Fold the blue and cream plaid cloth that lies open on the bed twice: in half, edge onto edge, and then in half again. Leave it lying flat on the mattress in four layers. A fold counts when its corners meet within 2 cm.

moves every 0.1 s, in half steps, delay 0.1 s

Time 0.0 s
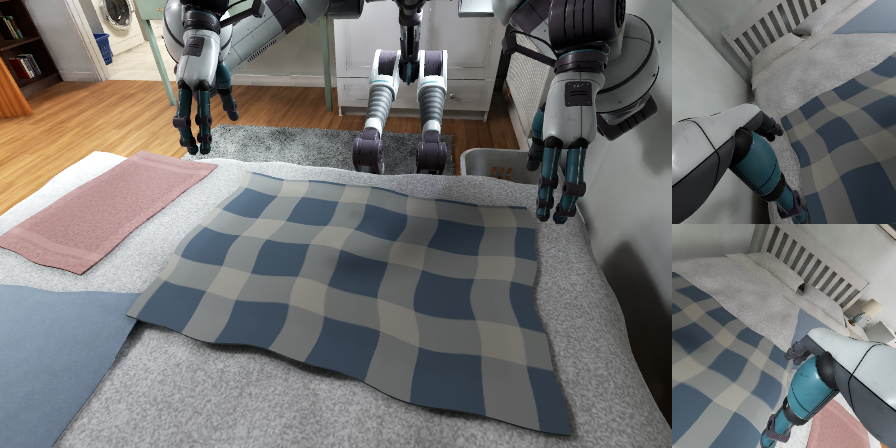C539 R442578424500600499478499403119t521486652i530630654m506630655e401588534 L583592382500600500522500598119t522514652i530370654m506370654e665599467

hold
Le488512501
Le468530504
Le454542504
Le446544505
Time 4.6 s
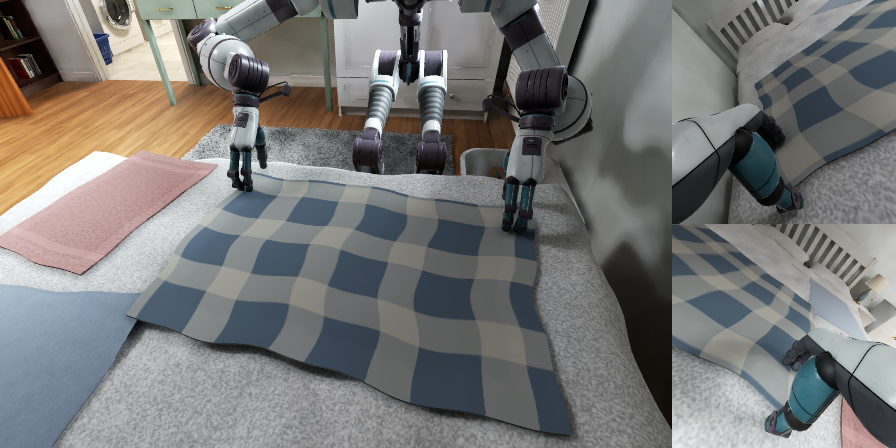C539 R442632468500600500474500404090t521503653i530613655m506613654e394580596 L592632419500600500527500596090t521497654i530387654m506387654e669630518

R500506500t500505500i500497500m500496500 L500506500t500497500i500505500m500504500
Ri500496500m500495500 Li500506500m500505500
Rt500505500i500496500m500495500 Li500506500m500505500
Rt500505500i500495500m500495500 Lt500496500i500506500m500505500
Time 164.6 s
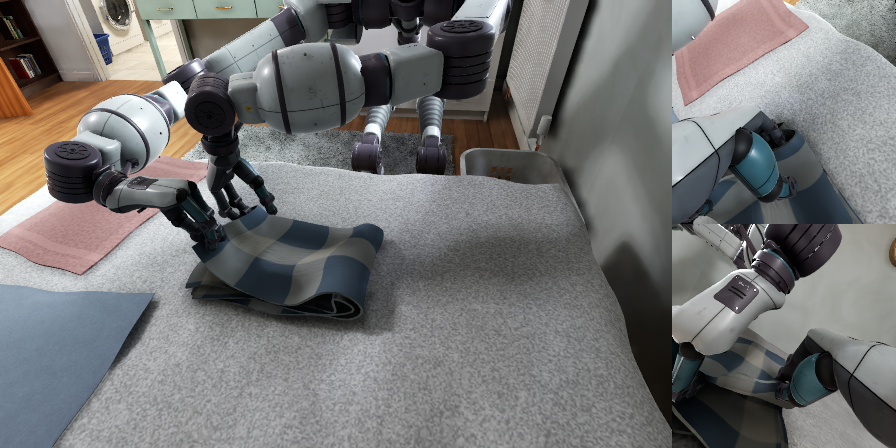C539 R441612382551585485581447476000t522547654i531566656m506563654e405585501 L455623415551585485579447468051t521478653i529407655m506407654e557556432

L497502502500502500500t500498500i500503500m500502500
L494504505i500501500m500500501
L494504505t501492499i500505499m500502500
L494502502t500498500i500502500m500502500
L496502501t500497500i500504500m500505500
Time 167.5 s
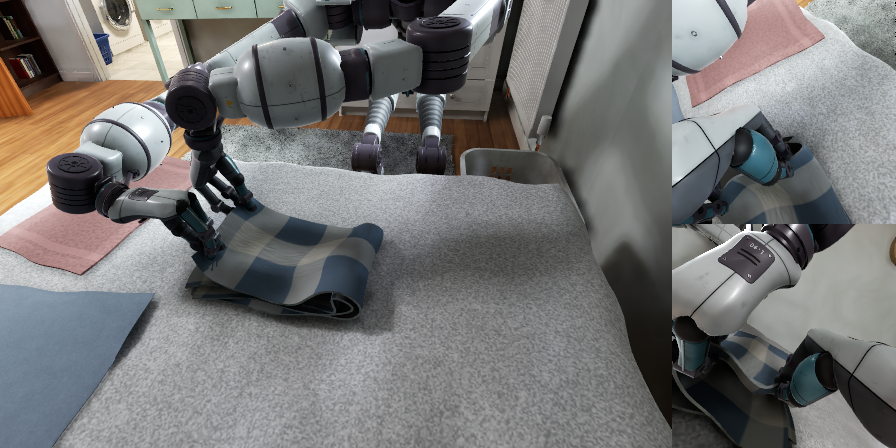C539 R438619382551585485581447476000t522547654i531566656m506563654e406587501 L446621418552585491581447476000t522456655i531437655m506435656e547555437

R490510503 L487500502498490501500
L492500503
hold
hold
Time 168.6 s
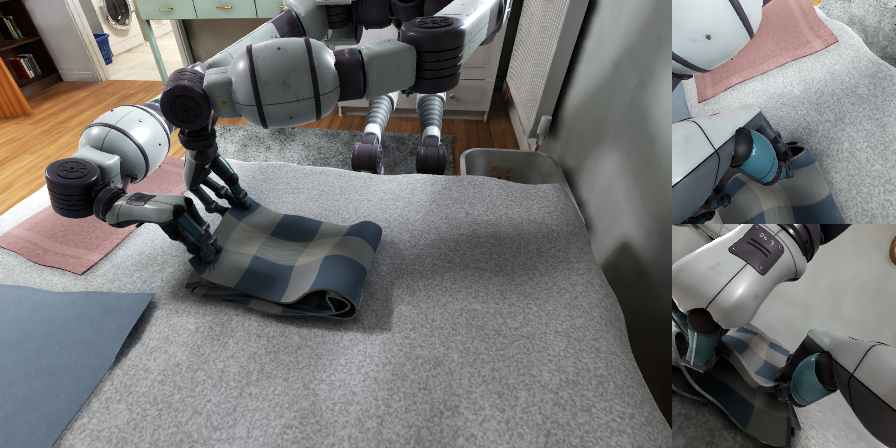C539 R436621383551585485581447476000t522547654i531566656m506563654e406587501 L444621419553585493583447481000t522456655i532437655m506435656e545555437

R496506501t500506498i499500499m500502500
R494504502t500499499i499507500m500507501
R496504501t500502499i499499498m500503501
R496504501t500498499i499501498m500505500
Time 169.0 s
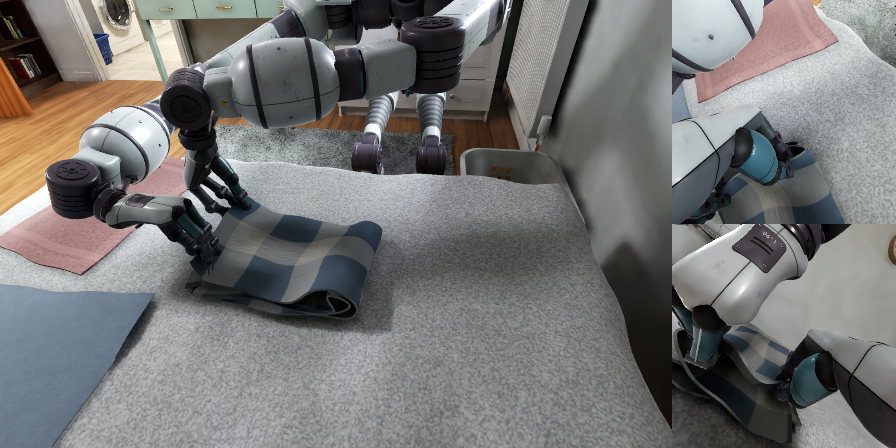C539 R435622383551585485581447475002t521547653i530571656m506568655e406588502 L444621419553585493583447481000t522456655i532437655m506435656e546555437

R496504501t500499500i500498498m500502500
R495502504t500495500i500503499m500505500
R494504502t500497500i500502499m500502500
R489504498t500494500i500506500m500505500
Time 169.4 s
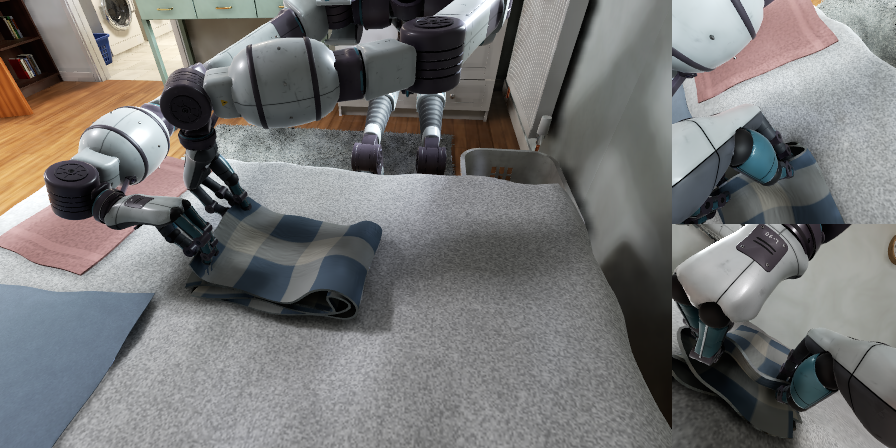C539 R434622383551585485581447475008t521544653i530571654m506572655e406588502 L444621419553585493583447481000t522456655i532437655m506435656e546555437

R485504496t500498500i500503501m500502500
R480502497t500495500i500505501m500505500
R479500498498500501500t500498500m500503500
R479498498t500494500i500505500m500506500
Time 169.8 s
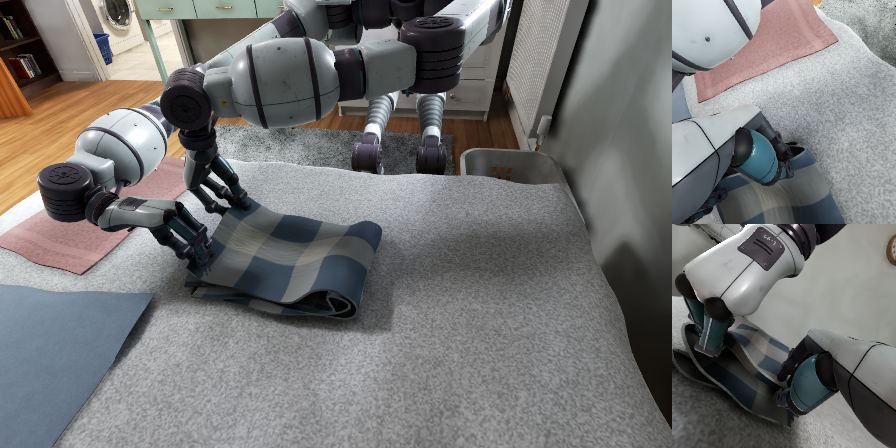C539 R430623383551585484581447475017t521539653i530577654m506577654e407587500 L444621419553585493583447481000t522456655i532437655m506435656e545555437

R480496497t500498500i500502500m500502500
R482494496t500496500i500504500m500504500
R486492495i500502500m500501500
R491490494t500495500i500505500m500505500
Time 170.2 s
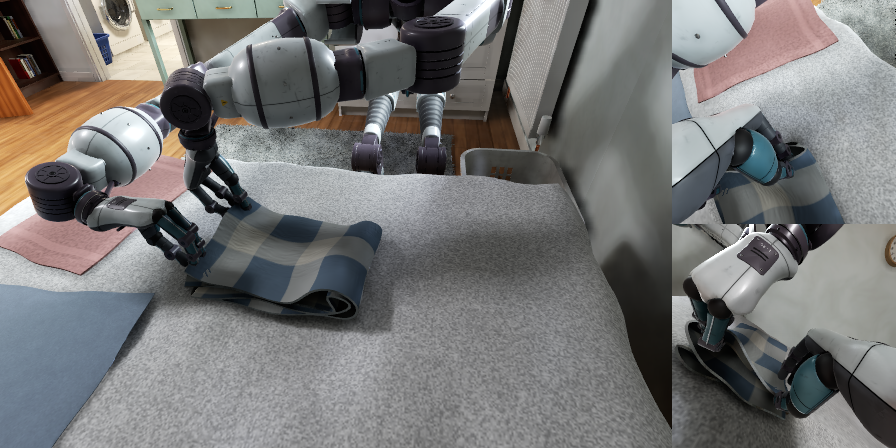C539 R426622382551585484581447476025t521536653i530581654m506581654e408586498 L444621419553585493583447481000t522456655i532437655m506435656e546555437

R495490496t500492500i500507500m500507500
Rt501490500i500510500m500510500
Rt501489500i500510500m500510500
Ri500507500m500507500
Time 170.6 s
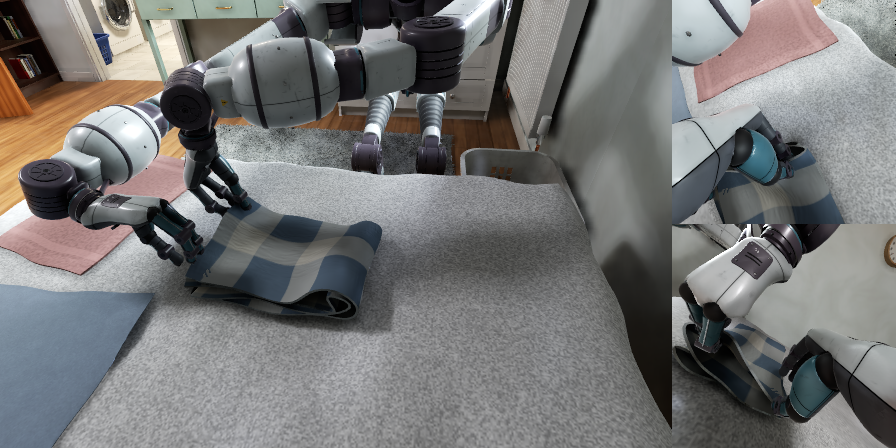C539 R426620381550585484581447476044t521526653i530590654m506590655e408585497 L444621419553585493583447481000t522456655i532437655m506435656e545555437

Rt500496500
hold
hold
R508502497502500506500t500499500i500501500m500501500
R516506491505500511500
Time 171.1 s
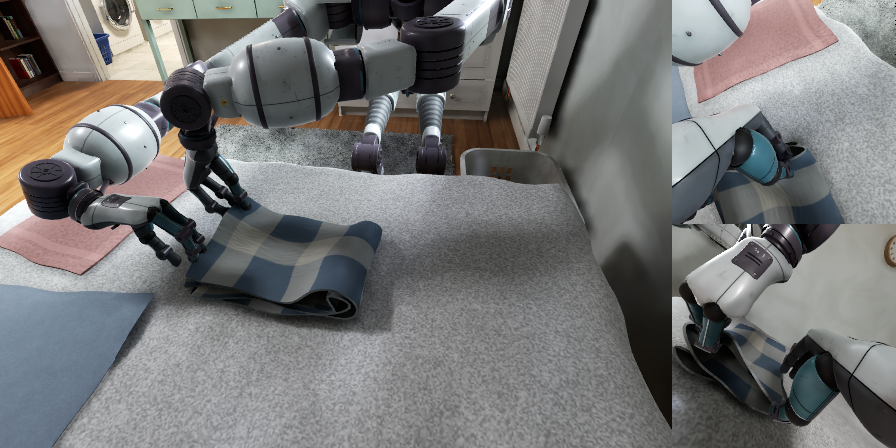C539 R426621381550585484582448475052t522522653i530594654m506594655e408585497 L444621419553585493583447481000t522456655i532437655m506435656e546555437

R524510489505498514500t500496500i500505500m500504500e501488492
R527514490504498512500t500499500i500501500m500501500e501490494
R524516492504500512500t500496500i500504500m500504500
R521514495502500513500t500495500i500504500m500505500
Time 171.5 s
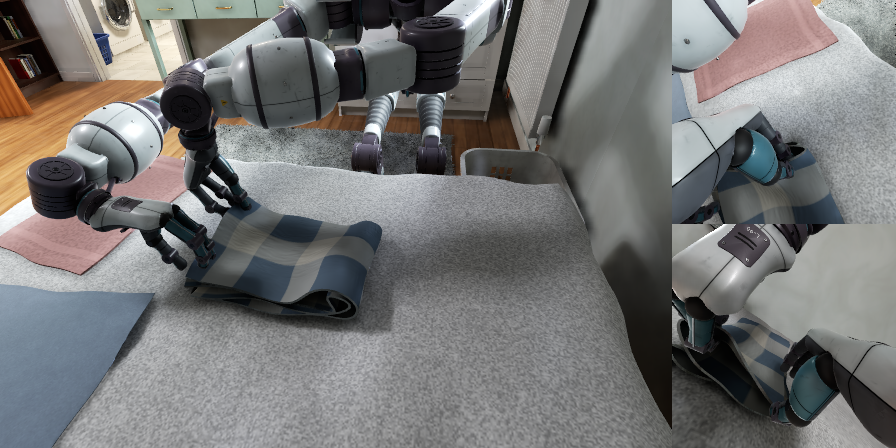C539 R431623380542590488586456474057t521520653i530597654m506597655e408583496 L444621419553585493583447481000t522456655i532437655m506435656e545555437

R513510498503500510500
R506508498502500506500
hold
R502502499
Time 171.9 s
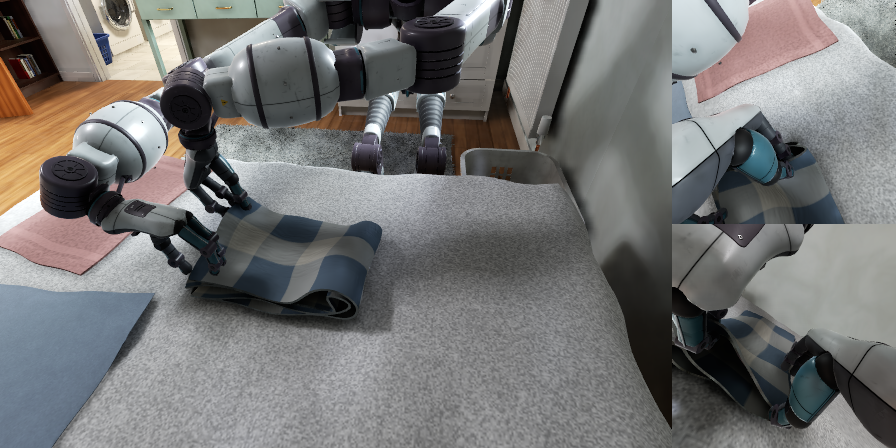C539 R433626379536593490589462474066t521515653i530601654m506601655e408583496 L444621419553585493583447481000t522456655i532437655m506435656e545555437

hold
hold
hold
R503504500
R504506499
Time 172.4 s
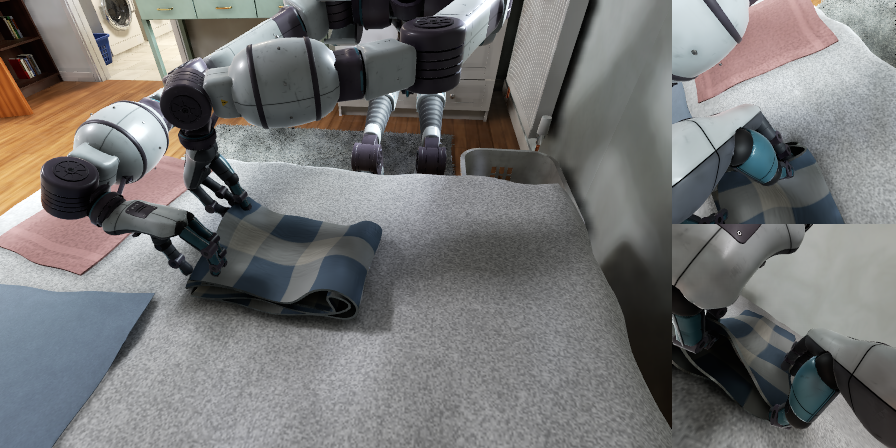C539 R433626379536593490589462474066t521515653i530601654m506602655e408583496 L444621419553585493583447481000t522456655i532437655m506435656e545555437

R504506499
R502504499
R500504500
hold
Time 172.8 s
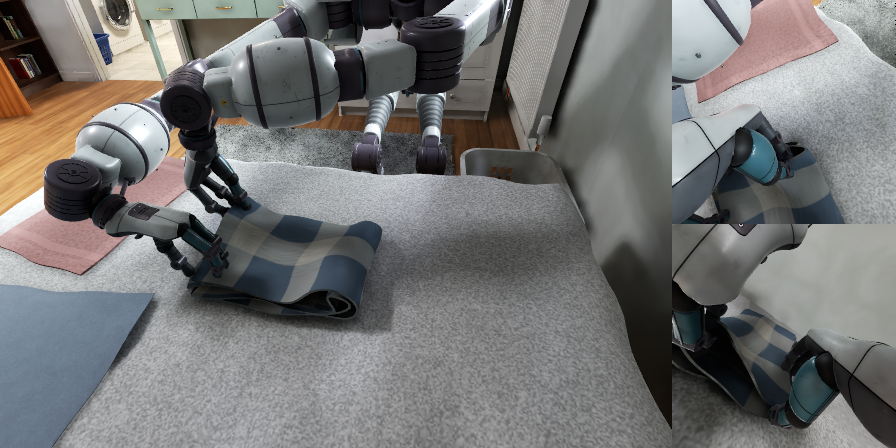C539 R434627379536593490589462474066t521515653i530601654m506602655e409584496 L444621419553585493583447481000t522456655i532437655m506435656e545555437

R500504500
hold
R502504499
R504504495
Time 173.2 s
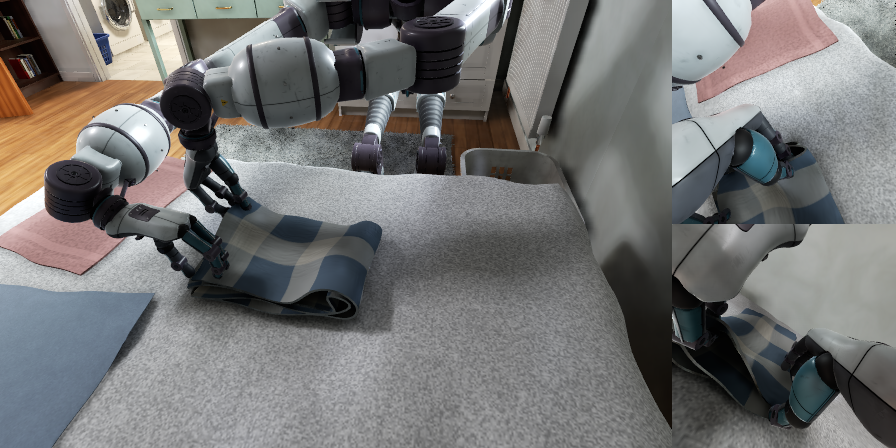C539 R434627379536593490589462474066t521515653i530601654m506602655e409584496 L444621419553585493583447481000t522456655i532437655m506435656e545555437

R504504492
R505502489
R508502487
R511502487
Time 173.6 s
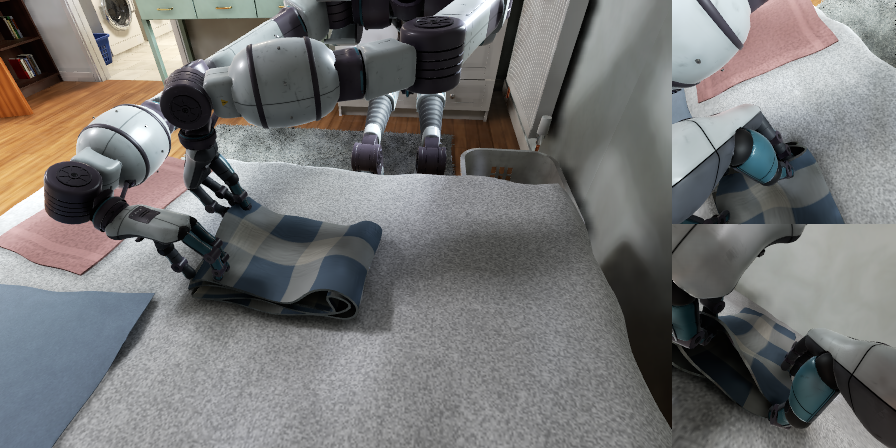C539 R434627377536593490589463473066t522515653i530601654m506602655e411584493 L444621419553585493583447481000t522456655i532437655m506435656e545555437

R509502488t499499500
R506502488t498499500
R506502488
R506504491
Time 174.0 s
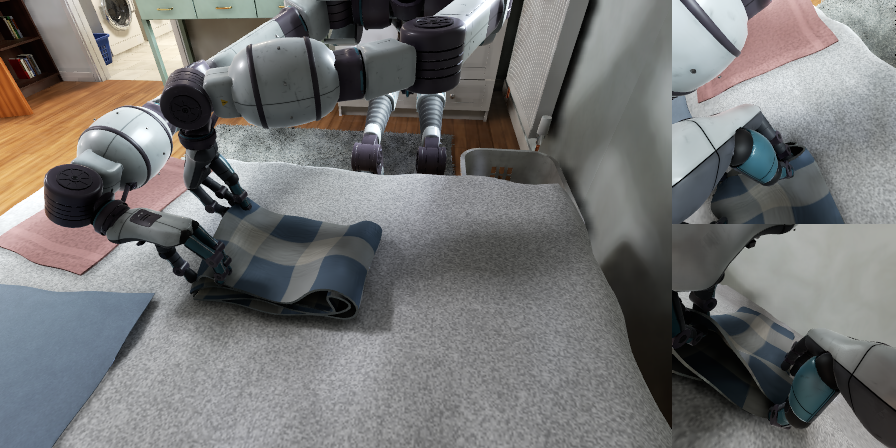C539 R436627374536593490589463474066t522515653i530601654m506602655e413583491 L444621419553585493583447481000t522456655i532437655m506435656e545555437

R502504493
R502502496
hold
hold
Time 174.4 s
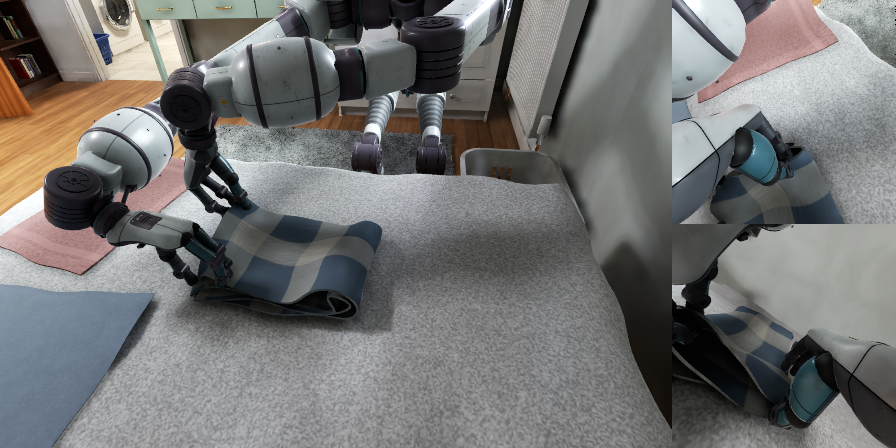C539 R437627373536593490589463474066t521514653i530601654m506602655e413583490 L444621419552585493583447481000t522456655i532437655m506435656e545555437

hold
R499500498t499500500
R499498498
R499492498497502500500 L499502498
R494486499
R486480501498500497500 L498502497
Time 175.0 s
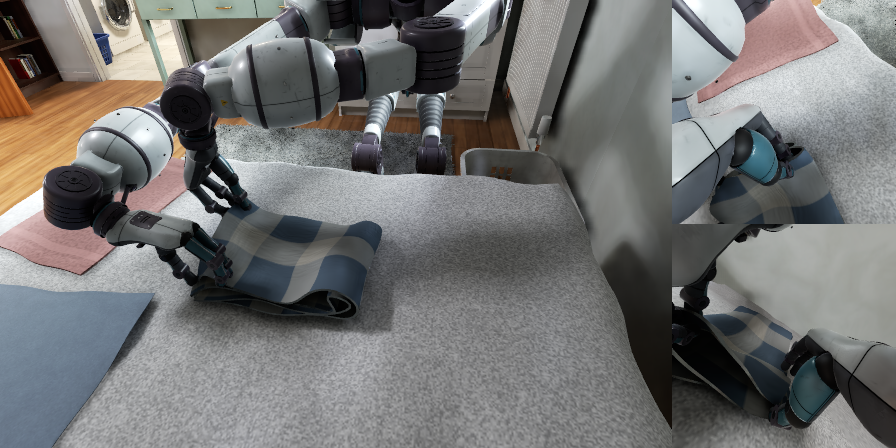C539 R436626373536593488589462473066t521514653i530601654m506602655e413583491 L444622418553585493583447481000t522456655i532437655m506435656e545555437

R481478501495502494500t501500500 L498502494
R471476504491504492500 L497504492
R462476508487508489500 L497504492
R456478510488510487500 L497504492
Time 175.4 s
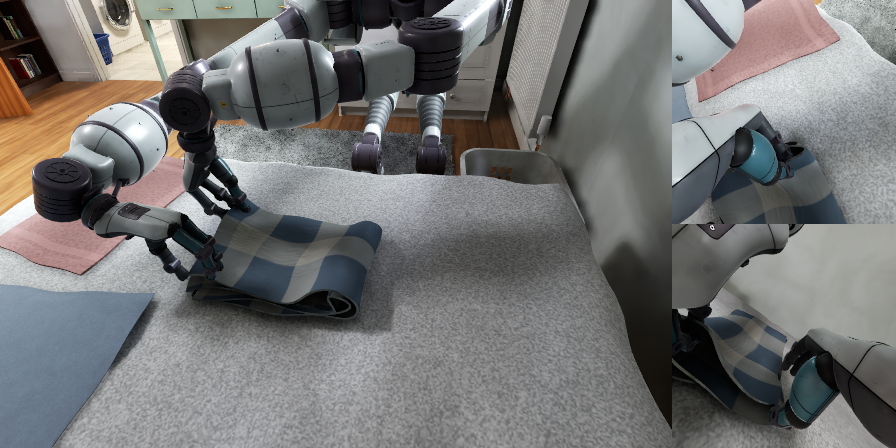C539 R432621373540590483586457473066t521514653i530601654m506602655e410583494 L443622417553585493583447481000t522456655i532437655m506435656e544556438

R453480514487508485500 L496504491
R456484515488506487500e484504522 L496504491
R459488512491504487500e489500515 L497504492
R470492510493502490500
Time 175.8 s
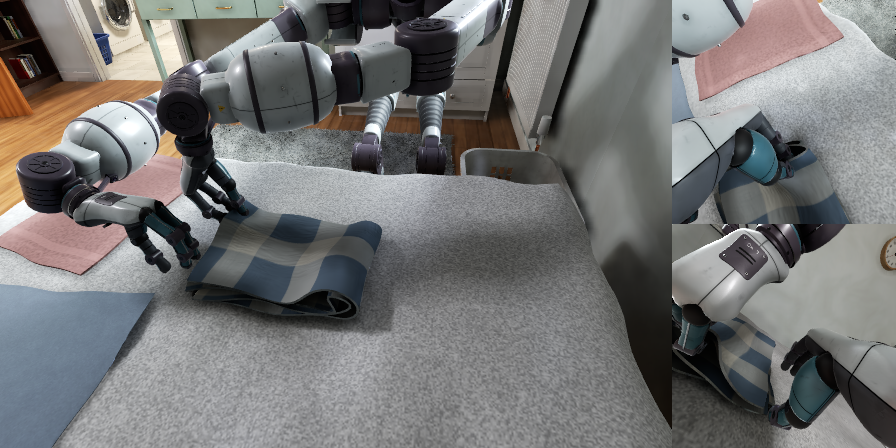C539 R422617376547584473580446473066t521514653i530601654m506602655e407584499 L442623415553585494583447481000t522456655i532437655m506435656e543556439

R483498507496502495500 L499502498
R491498504499502498500
hold
R500500500 L500500500
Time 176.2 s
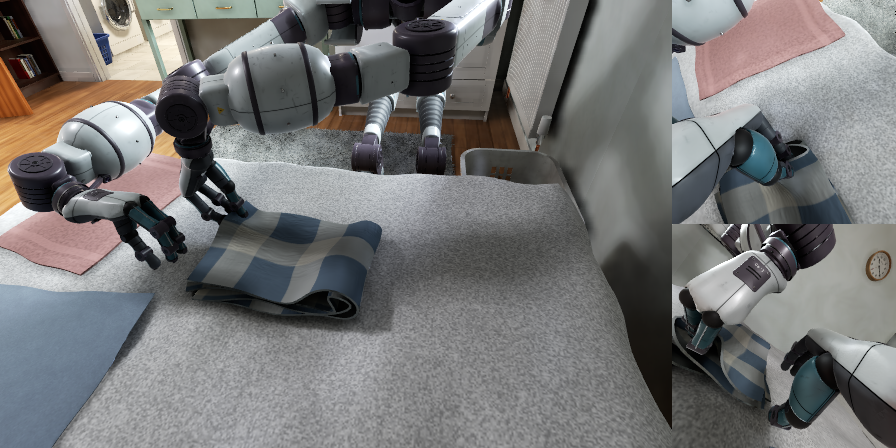C539 R419616377550581470577443474066t521514653i530601654m506602655e406585500 L442623415553585493583447481000t522456655i532437655m506435656e542556439

hold
hold
R500500500
R502502506
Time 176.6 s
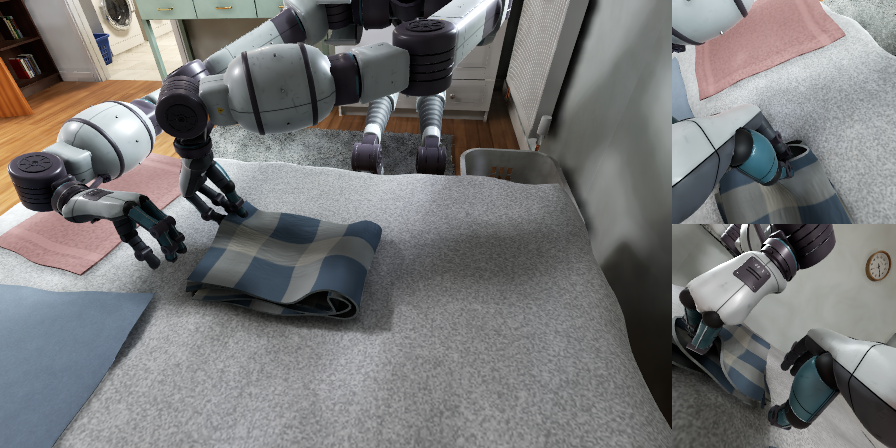C539 R419616377550581470578443473066t521514653i530601654m506602655e406585500 L442623415553585493583447481000t522456655i532437655m506435656e542556439

R507506512
R512514523504496502500
R520518530509490506500
R525522534512486509500
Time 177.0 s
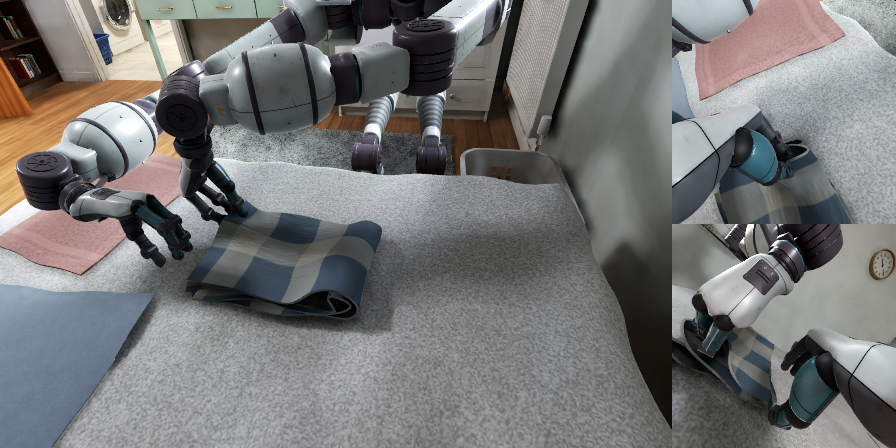C539 R421619382549583474580445474066t521514653i530601654m506602655e404586504 L442623415553585493583447481000t522456655i532437655m506435656e542556439

R528524534514484509500
R525524531513486508500
R523520525511490505500
R517516517507494502500
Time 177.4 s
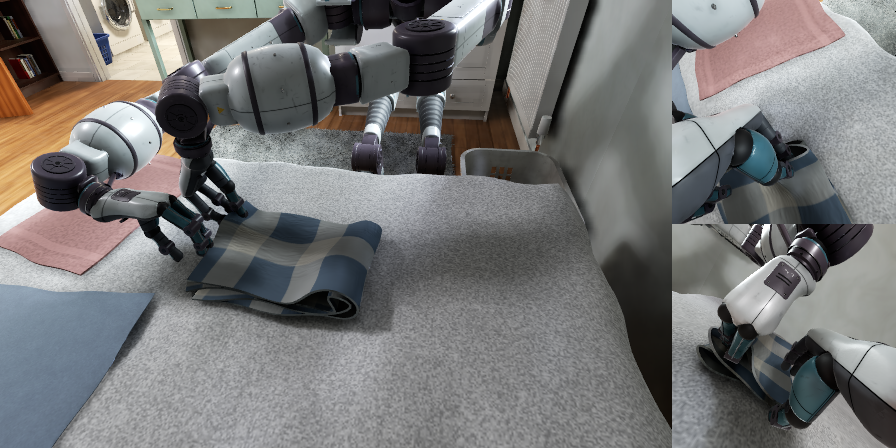C539 R427624389546588486585452477066t521514653i530601654m506602655e404587505 L442623415553585493583447481000t522456655i532437655m506435656e542556439

R514510512
R508506507e494496509
R502502503500500500500
hold
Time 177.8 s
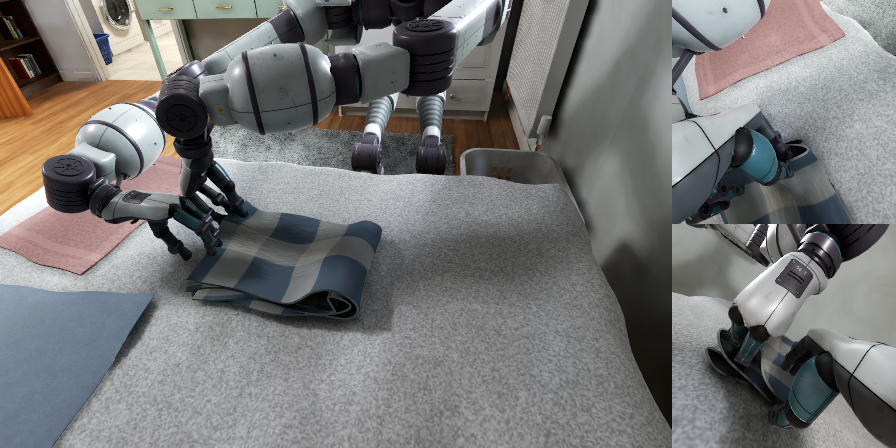C539 R429625390545588488585453478066t521514653i530601654m506602655e403587507 L442623415553585493583447481000t522456655i532437655m506435656e542556439

hold
R500500500
R500500500
R504502502503498500500 L500498503496502501500
R509504506509496498500 L501496504488506501500
R515506511512494496500 L502494506482510503500
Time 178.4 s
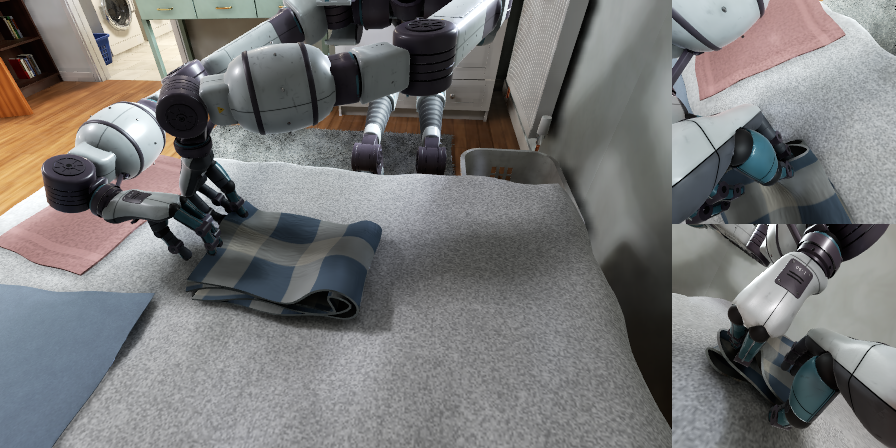C539 R429626391546588490586453478066t521514653i530601654m506602655e403587506 L442623415552585491583447481000t522456655i532437655m506435656e543555439

R517508517515492497500 L502494506481512504500
R517508517515494497500 L502494506485512503500e517480490
R518504514510496497500 L501496504490508503500
R518502511
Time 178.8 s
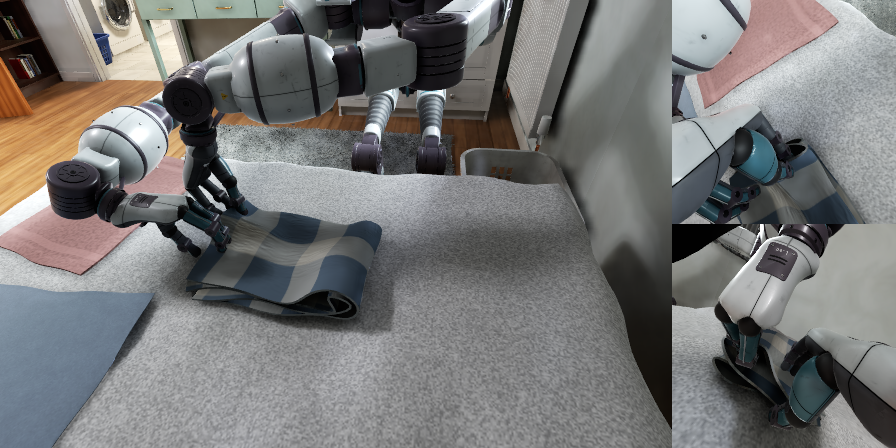C539 R433627395548588501585453477066t521514653i530601654m506602655e404587504 L442622416549584476582447481000t522456655i532437655m506435656e547552436

R518502504 L500500500
R518500497
R518500491
R516500488
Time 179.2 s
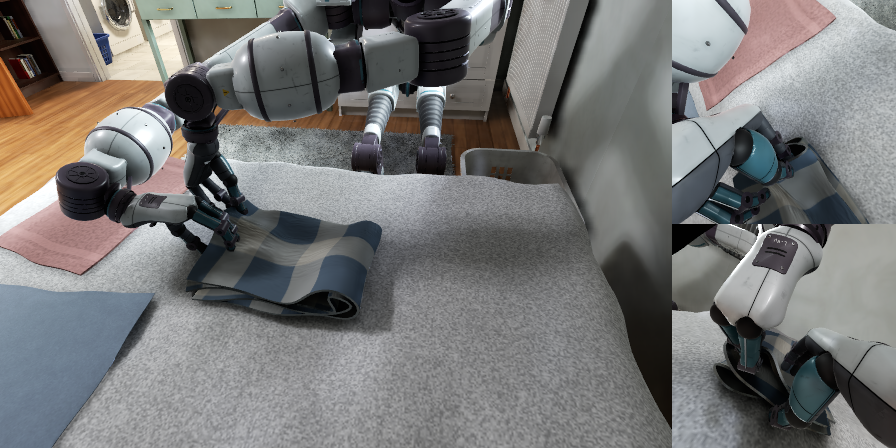C539 R437627395548588502585453477066t521514653i530601654m506602655e405588505 L442622416548584475582447481000t522456655i532437655m506435656e547552436

R511500485497500500500
R507498482496502501500
R503498480496502501500
R501498484
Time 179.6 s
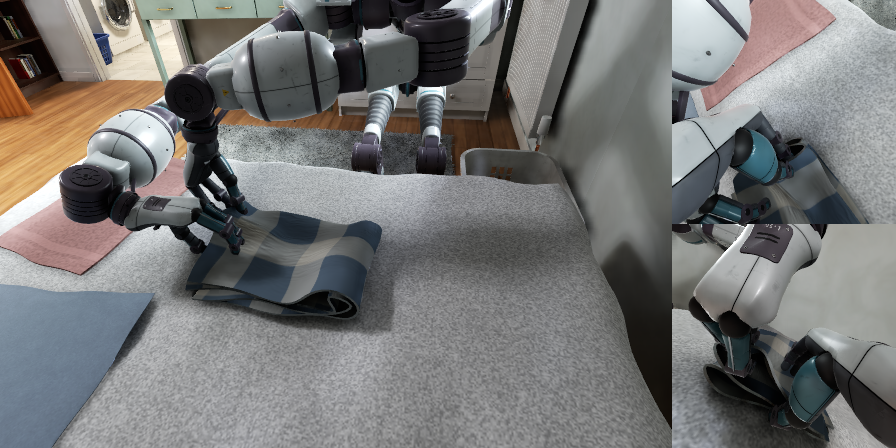C539 R439627392548588500585453477066t522514653i530601654m506602655e406589502 L442622416548584475582447481000t522456655i532437655m506435656e547552436

R501500492498500501500
hold
R498500501
hold
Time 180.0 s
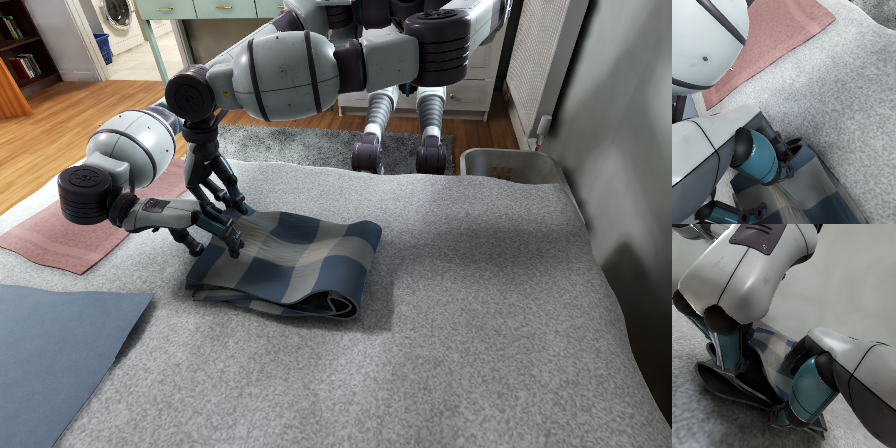C539 R439627390548588499586453478066t522514653i530601654m506602655e407589501 L442622416548584475583447481000t522456655i532437655m506435656e547552436

R500500500
hold
R499500496499502498500
R495500486496502498500
R492500479493502498500
R491500474494504499500
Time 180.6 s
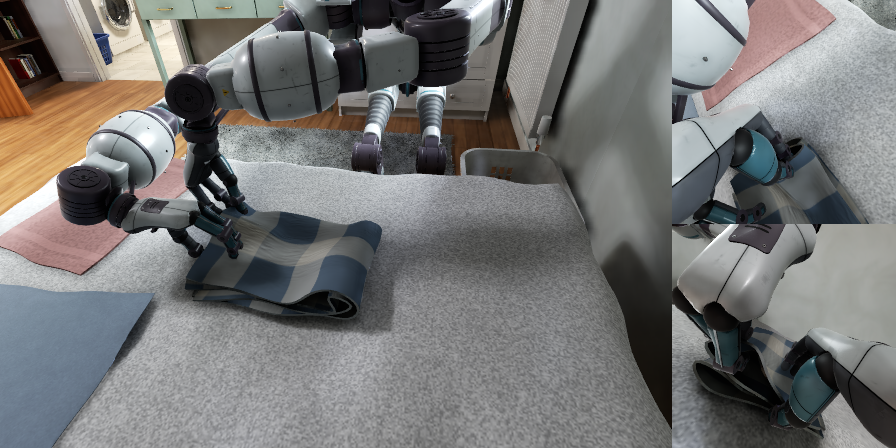C539 R438627388549587497585452478066t522514653i530601654m506602655e408589500 L442622416548584475583447481000t522456655i532437655m506435656e547552436

R494498475494504499500e508492484
R493492478493504500500
R495488479493504500500 L500500500
R497486480494504499500
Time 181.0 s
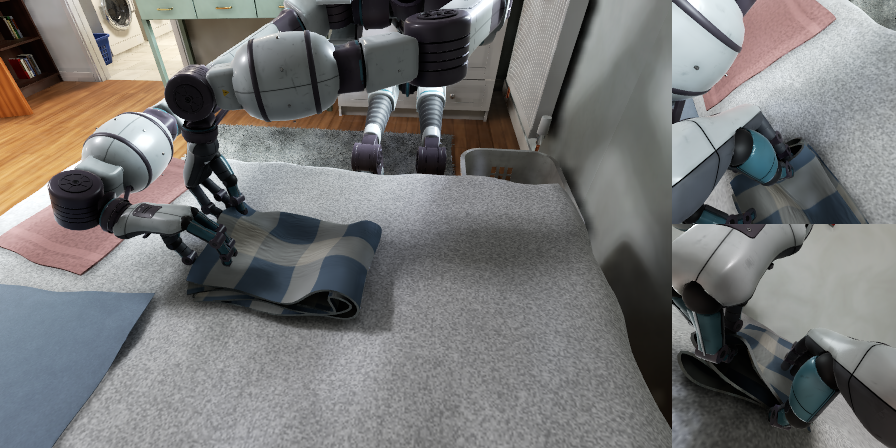C539 R437626383549587491584450478066t522514653i530601654m506602655e410588497 L442622416548584475582447481000t522456655i532437655m506435656e547552436

R501486482494502499500
R504486485494502499500
R505488489496502498500
R504492492
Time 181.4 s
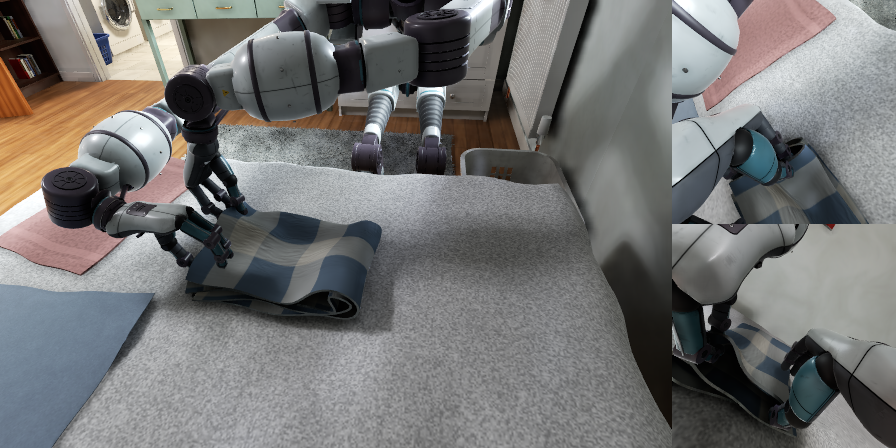C539 R437623379550586487583449478066t522514653i530601654m506602655e411587495 L442622416548584475582447481000t522456655i532437655m506435656e547552436

R504496495499500498500
hold
hold
hold
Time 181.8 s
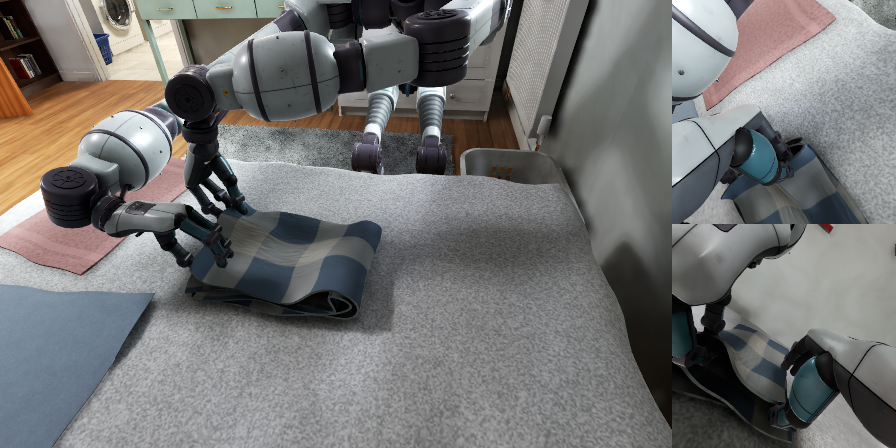C539 R438622378551585486582448478066t522514653i530601654m506602655e411587495 L442622416548584475582447481000t522456655i532437655m506435656e547552436

hold
hold
hold
R498502491501500502500 Lt501477492i497513495m501508496
